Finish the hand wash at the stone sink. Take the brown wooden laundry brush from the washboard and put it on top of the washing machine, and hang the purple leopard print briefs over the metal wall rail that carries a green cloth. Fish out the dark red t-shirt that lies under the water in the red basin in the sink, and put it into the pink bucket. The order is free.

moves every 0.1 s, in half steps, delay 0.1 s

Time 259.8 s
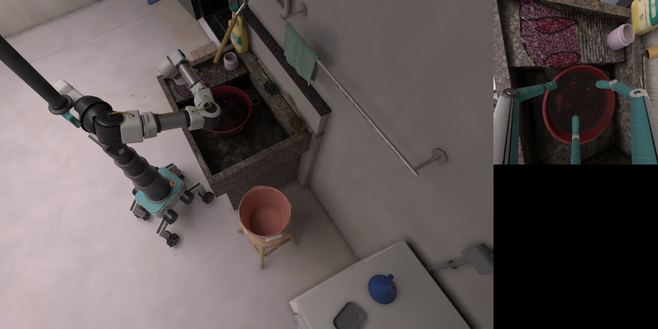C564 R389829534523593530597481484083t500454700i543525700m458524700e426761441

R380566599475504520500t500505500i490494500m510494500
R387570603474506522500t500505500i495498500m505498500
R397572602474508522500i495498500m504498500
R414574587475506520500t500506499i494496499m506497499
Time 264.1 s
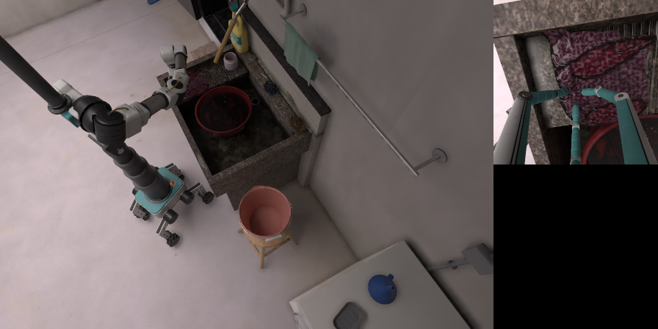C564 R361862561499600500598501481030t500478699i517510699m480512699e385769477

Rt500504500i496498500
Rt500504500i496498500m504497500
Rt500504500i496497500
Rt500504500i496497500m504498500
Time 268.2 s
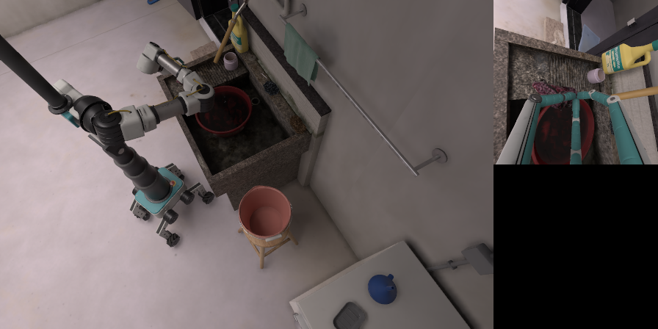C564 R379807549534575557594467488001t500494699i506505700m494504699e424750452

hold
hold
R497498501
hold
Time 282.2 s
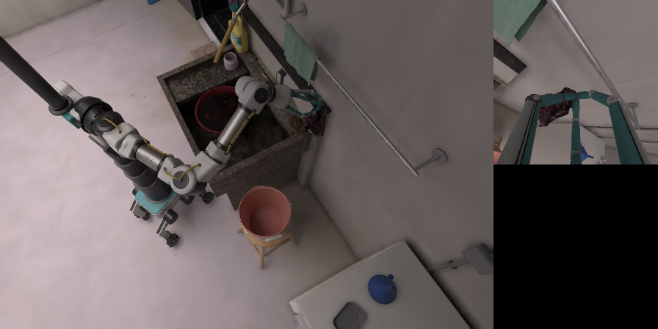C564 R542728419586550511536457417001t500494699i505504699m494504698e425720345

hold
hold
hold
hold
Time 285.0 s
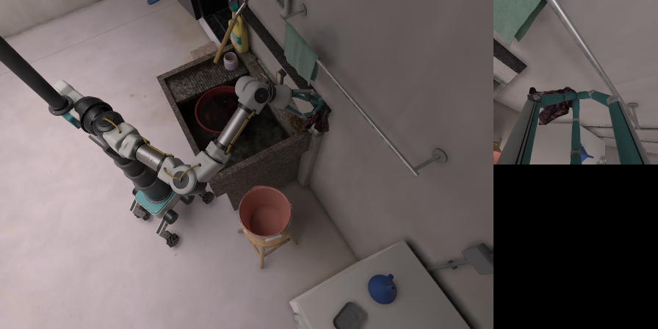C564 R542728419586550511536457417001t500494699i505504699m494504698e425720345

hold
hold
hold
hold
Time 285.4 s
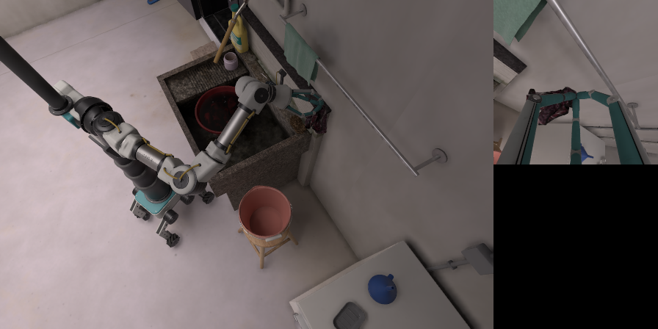C564 R542728419586550511536457417001t500494699i505504699m494504698e425720345

hold
R496478500501500498500
R496458500500500496500
R496428500501500491500
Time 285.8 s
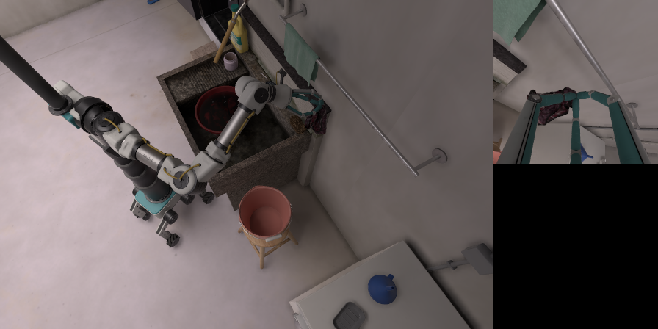C564 R542726419586549511535457417001t500494699i505504699m494504698e425719346

R494406501502500489500
R494382501503500488500
R496368500502500485500
R496360500501500484500
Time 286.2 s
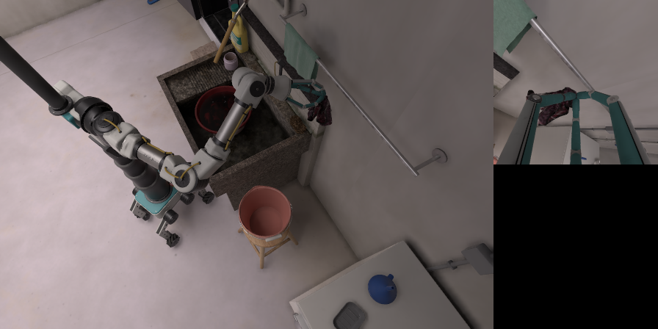C564 R542709419589544512533455417001t500494699i505504699m494504698e428719349

R496356500502500482500
R496354500502500482500e519478541
R497356501504500483500
R506362506502500485500
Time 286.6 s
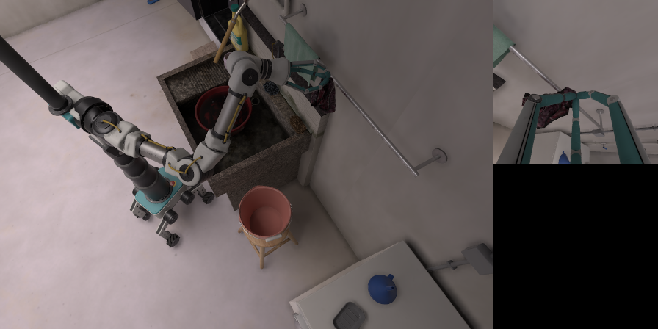C564 R543686419593536512529453416001t500494699i505504699m494504698e431716356

R520376513502502485500
R539402525501502487500
R556428531500502488500
R567454536
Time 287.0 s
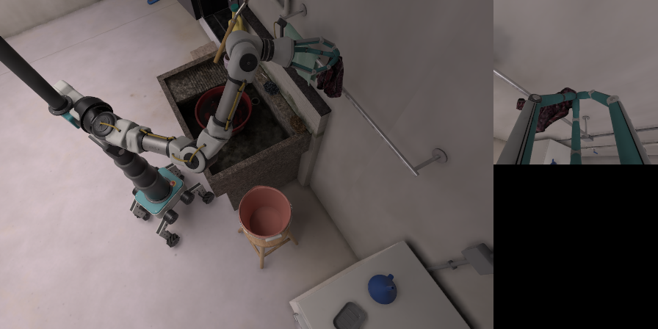C564 R549668422595529512526452416001t500494699i505504699m494504698e436710367

R574474540500500493500
R577490542
R579500543
R576510541
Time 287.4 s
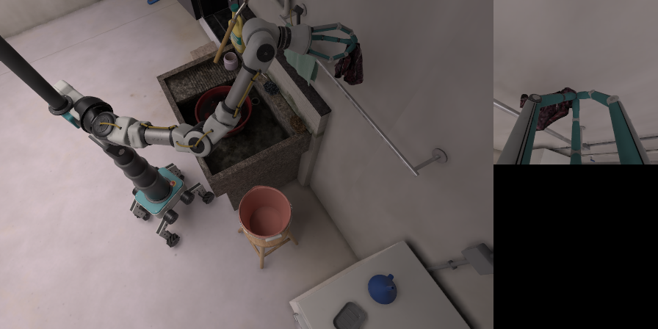C564 R562665428595527512525452416001t500494699i505504699m494504698e439706379

R568524539
R550544530500500500500
R530564517
R513576506501500503500
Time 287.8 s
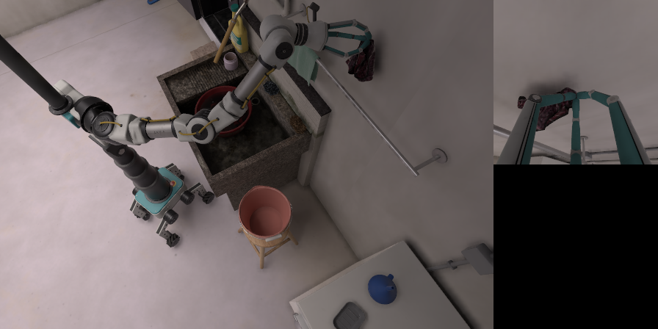C564 R572672434595527512525452416001t500494699i505504699m494504698e440705387

R500582500501500503500
R496584500500500504500
R493584500500500504500
R493584500498500506500
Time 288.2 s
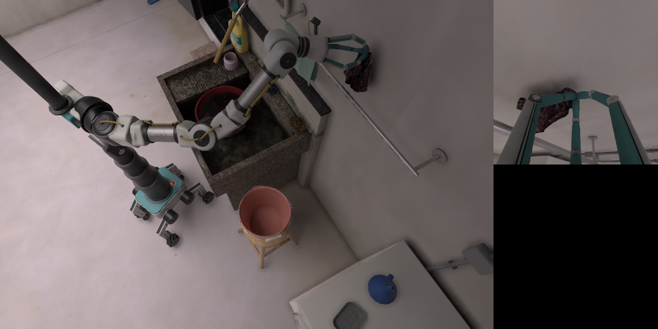C564 R573686434595529512525452416001t500494699i505504699m494504698e440712382

R494580498
R494568498500500504500
R494552498
R493530500501498503500
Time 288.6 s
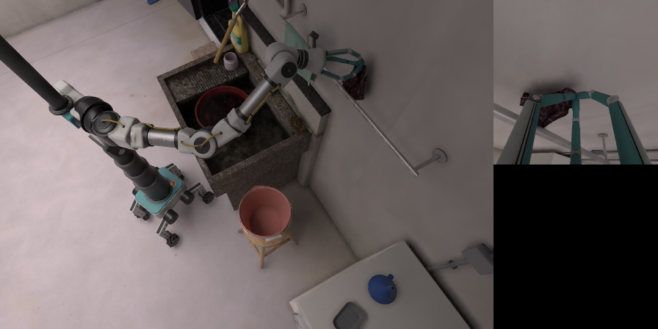C564 R573699434594532512526452416001t500494699i505504699m494504698e440716377

R493514500
hold
hold
hold
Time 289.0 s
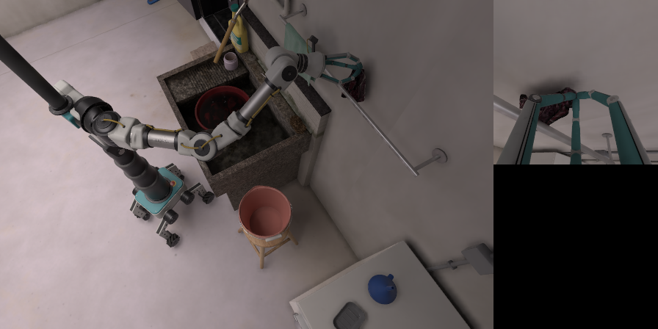C564 R573701434594532513528453416001t500494699i505504699m494504698e439717376

hold
hold
hold
hold
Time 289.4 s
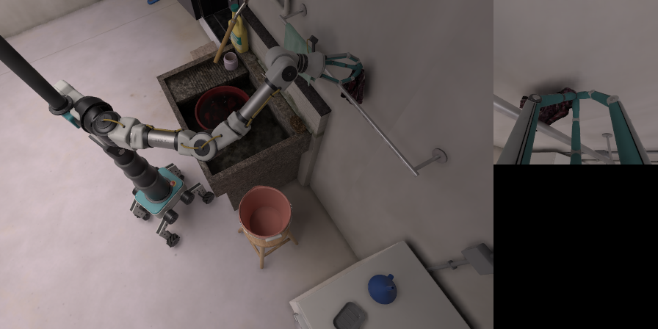C564 R573701434594532513528453416001t500494699i505504699m494504698e439717376

hold
hold
hold
hold
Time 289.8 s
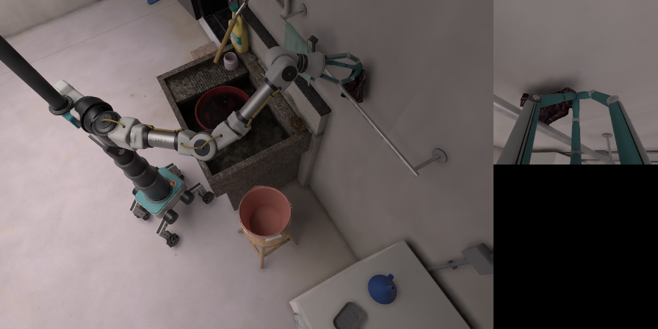C564 R573701434594532513528453416001t500494699i505504699m494504698e439717376

hold
hold
hold
hold
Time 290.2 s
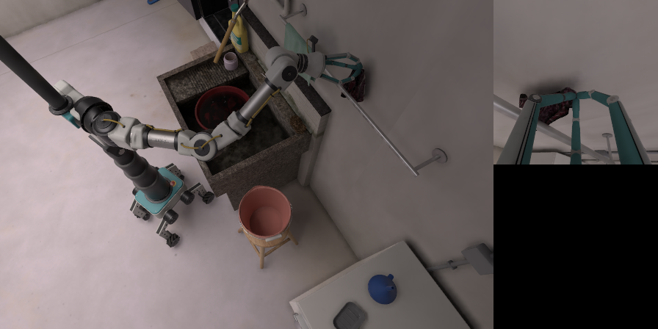C564 R573701434594532513528453416001t500494699i505504699m494504698e439717376

hold
hold
hold
hold
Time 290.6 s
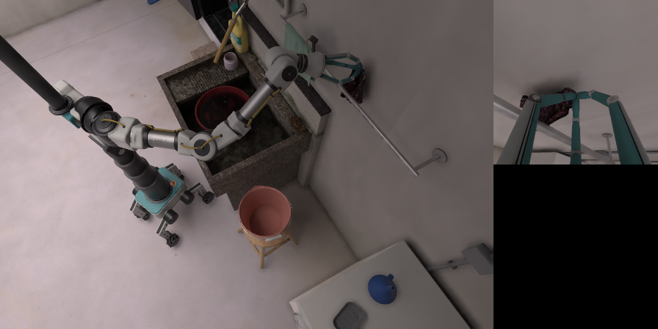C564 R573701434594532513528453416001t500494699i505504699m494504698e439717376

hold
hold
hold
hold
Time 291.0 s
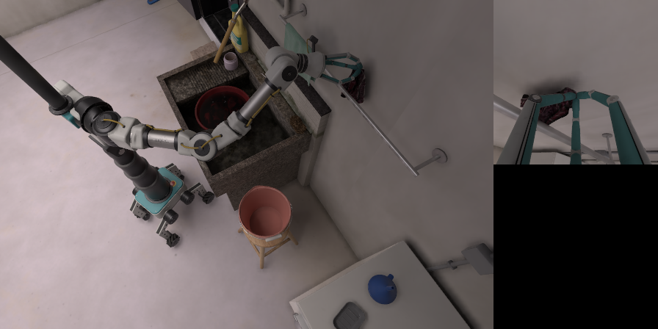C564 R573701434594532513528453416001t500494699i505504699m494504698e439717376

hold
hold
hold
hold
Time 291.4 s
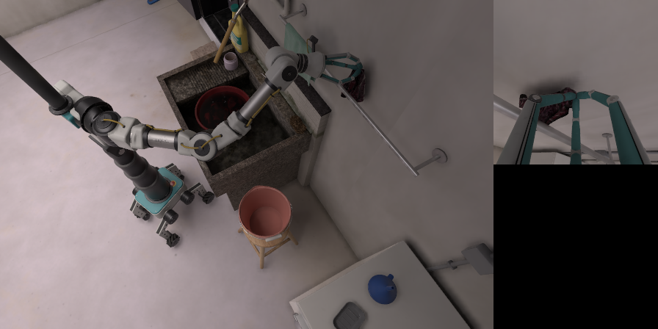C564 R573701434594532513528453416001t500494699i505504699m494504698e439717376

hold
hold
hold
hold
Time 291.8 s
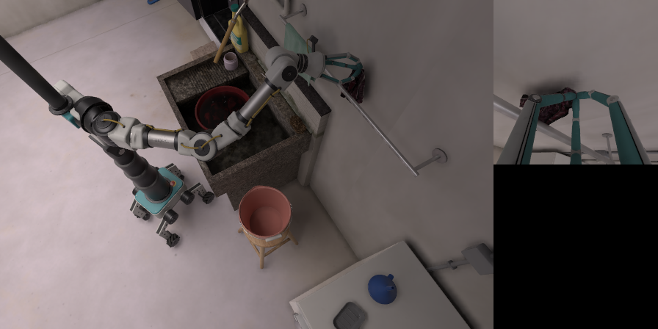C564 R573701434594532513528453416001t500494699i505504699m494504698e439717376

hold
hold
hold
R484498495500502500500
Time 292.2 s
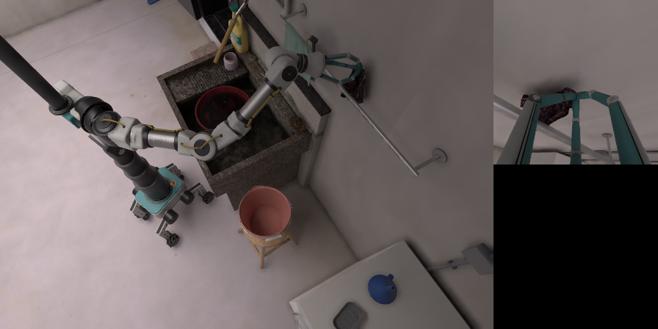C564 R573701434594532513528453416001t500494699i505504699m494504698e439717376

R471498489499502502500
R456500479500500504500
R445500474500500504500
R440502471500500504500
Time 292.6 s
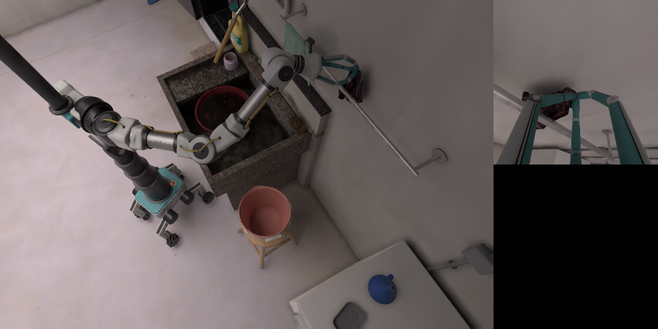C564 R568702431593534512528453416001t500494699i505504699m494504698e438718371

R438502470498500506500
R439506473500500507500
R441510474500500507500
R445514474500500507500
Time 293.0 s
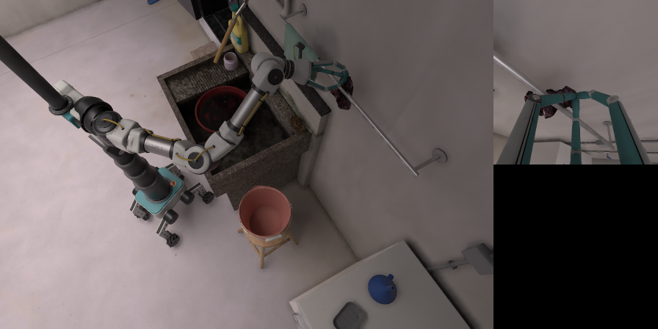C564 R558703427592537512529454416001t500494699i505504699m494504698e435718363

R448518477499500509500
R453522477499500509500
R456526479499500509500
R461530482499500509500
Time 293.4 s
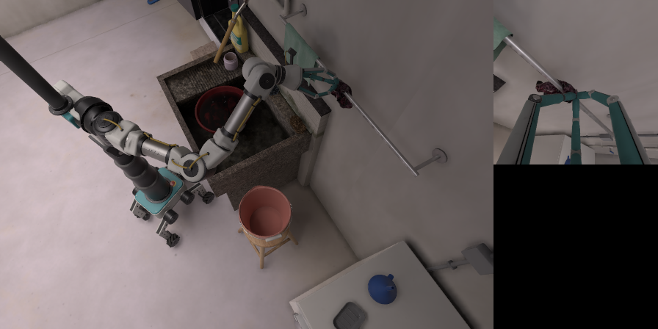C564 R551708423591541512531455417001t500494699i505504699m494504698e432719356

R468534484499500509500
R474538488499500509500
R479540492497500508500
R484542495498500506500
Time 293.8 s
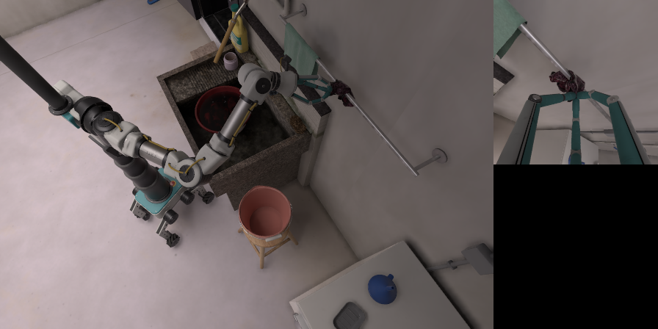C564 R547714421589545511533456417001t500494699i505504699m494504698e429719352

R489540495498500506500
R492538497500500507500
R492530497
R494518498
